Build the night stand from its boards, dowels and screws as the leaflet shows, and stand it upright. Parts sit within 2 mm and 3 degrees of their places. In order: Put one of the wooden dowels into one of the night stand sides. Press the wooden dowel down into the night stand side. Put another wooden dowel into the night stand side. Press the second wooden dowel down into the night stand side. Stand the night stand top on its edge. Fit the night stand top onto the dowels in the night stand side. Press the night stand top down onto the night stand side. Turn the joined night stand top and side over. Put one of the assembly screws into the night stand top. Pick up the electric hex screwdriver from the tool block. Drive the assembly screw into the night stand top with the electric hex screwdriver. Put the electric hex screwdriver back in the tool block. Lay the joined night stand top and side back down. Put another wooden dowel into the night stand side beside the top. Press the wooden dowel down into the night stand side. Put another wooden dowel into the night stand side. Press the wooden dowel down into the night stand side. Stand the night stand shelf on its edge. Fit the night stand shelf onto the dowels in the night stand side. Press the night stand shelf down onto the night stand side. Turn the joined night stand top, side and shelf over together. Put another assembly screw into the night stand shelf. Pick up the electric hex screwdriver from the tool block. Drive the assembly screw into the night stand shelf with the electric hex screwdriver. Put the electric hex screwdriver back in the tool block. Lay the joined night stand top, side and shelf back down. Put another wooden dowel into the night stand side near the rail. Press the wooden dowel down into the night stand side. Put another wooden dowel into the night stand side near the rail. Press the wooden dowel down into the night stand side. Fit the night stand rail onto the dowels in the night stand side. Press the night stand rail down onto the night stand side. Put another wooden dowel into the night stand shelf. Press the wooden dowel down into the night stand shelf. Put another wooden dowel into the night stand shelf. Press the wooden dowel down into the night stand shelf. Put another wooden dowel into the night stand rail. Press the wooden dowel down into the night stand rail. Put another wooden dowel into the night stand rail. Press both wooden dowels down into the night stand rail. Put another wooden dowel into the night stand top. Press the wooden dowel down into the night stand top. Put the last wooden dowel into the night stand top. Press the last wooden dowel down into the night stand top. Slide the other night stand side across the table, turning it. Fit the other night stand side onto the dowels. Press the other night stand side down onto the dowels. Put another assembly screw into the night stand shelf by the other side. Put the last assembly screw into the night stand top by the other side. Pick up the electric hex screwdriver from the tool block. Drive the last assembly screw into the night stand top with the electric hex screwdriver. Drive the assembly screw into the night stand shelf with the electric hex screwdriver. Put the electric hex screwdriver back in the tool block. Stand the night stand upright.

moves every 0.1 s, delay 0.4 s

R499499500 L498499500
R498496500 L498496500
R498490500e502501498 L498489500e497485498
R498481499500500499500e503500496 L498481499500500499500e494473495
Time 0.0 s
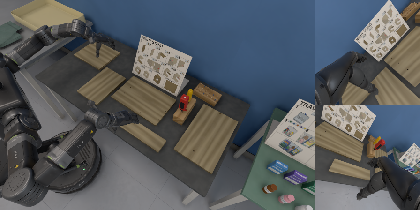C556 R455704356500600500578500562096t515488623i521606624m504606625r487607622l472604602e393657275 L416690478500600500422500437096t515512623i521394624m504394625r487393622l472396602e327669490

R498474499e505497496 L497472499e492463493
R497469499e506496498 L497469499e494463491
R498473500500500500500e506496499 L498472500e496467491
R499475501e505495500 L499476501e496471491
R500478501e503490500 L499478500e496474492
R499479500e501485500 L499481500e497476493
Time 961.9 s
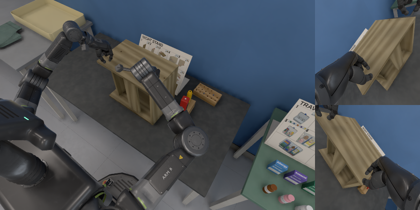C556 R486668392500600500521500598005t515532624i515561625m506544575r490540566l478539560e524642305 L430668434500600500412500453005t515468625i516439625m506456574r490460566l479461560e353661388

B522496538
B529496550
B535495560
L501500501 B540495567
B543495574
B544495576
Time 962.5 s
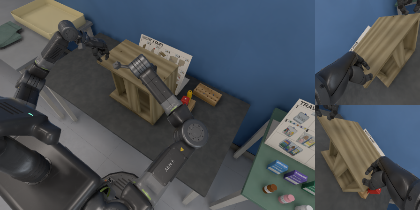C556 R481668398500600501515499599005t515532624i515561625m506544575r490540566l478539560e525643315 L423668437501600500415501447005t515468625i516439625m506456574r490460566l479461560e350661387

B544495577
B544495576
B541495571
B536495562
B530495553
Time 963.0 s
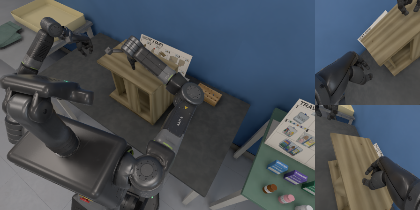C556 R464668427500600500490500599005t515532624i515561625m506544575r490540566l478539560e526643355 L397668450500600500430500428005t515468625i516439625m506456574r490460566l479461560e339661382

B524496542
B517497529
B509499515
hold
hold
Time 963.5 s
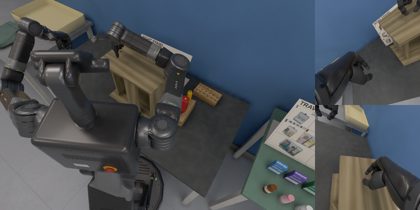C556 R439668448500600500466500594005t515532624i515561625m506544575r490540566l478539560e518642394 L369668454501600500450500413005t515468625i516439625m506456574r490460566l479461560e329661374

hold
hold
hold
hold
hold
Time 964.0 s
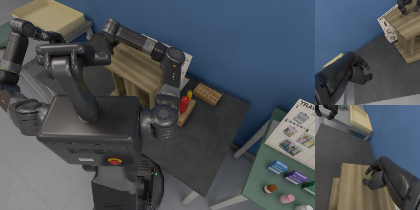C556 R433668452500600500461500592005t515532624i515561625m506544575r490540566l478539560e514642403 L363668454501600500455500411005t515468625i516439625m506456574r490460566l479461560e327661372

hold
hold
hold
hold
R511499497500502500500 L513499502500502500500
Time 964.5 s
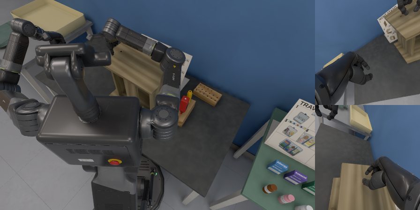C556 R433668452500600500461500592005t515532624i515561625m506544575r490540566l478539560e514643402 L363668454500600500455500411005t515468625i516439625m506456574r490460566l479461560e327661372

R522499494500504500500 L525499504500504500500
R536500491500507500500 L542499507500507500500
R545500490500509500500 L551499510500509501500
R549500489500510500500 L557499511500510500500
R549499488500510500500 L556499511500510500500
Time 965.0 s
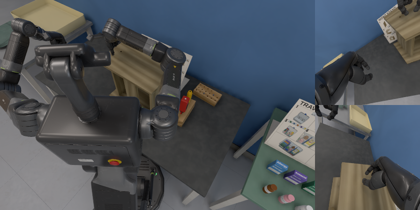C556 R435668451500600500462500593005t515532624i515561625m506544575r490540566l478539560e515643402 L365668455501600500454500411005t515468625i516439625m506456574r490460566l479461560e327661373

R548500487499510500500e538502485 L555499511501510500500
R548500488499510500500e536500484 L555500511501510500500
R549499488500510500500e535500482 L556500511501510500500
R549499488500510500500e535501480 L556500511500510500500
R549499488500510500500 L557499511500510500500
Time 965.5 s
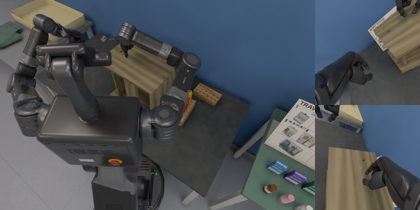C556 R456669447500600501477499597005t515532624i515561625m506544575r490540566l478539560e531645398 L390668460500600499441500419005t515468625i516439625m506456574r490460566l479461560e339662385

R549501489499510500500 L556499511500510500500
R548501489499510500500 L555499511501510500500
R548500488500511499500 L555500511501510500500
R547499488500510499500 L555500510501510500500
R548499488500510500500 L555500510501510500500
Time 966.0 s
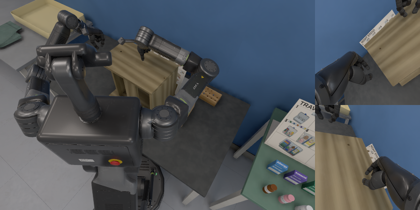C556 R479669441499600501493499600005t515532624i515561625m506544575r490540566l478539560e549646388 L416669465500600499428500430005t515468625i516439625m506456574r490460566l479461560e356661397

R548500488499510500500e529496467 L554500511500510500500
R546501489500510500500 L553500511500510499500
R537505491500508500500 L546504509501508499500
R526510493500506500500 L535509506501506499500
R512511496 L518512504501504500500
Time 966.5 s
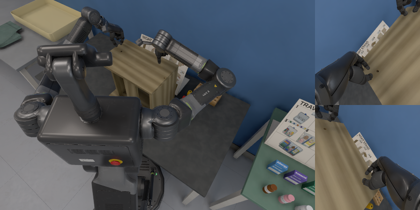C556 R503669436499600500510500599005t515532624i515561625m506544575r490540566l478539560e564647375 L443669471499600500417499444005t515468625i516439625m506456574r490460566l479461560e377656405

R503509498500501499500 L506511501
R499509499 L499510500
R498509499 L498510499
R499510498 L498510498
R500510497 L498511497
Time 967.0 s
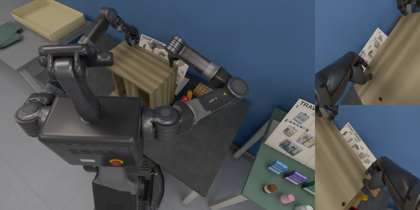C556 R517673433499600500521500598005t515532624i515561625m506544575r490540566l478539560e573646362 L461673475499600500412499453005t515468625i516439625m506456574r490460566l479461560e396650407

R500512496 L497515497
R500517496 L497522498
R500521497 L497526499t502502500
R500523497t500497501 L497530499
R500524498t500496501 L497531500t502502501
